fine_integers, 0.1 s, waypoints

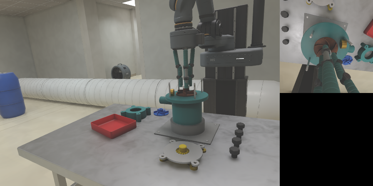R 521 -48 954, -1 0 -100, 82 -57 -1, 24. Camera 1204 192 1104, -81 -54 -23, -54 84 -9
52055,-4849,95448,-27802,-14502,110,2372

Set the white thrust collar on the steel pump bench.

52118,-4855,95496,-27769,-14603,76,1392
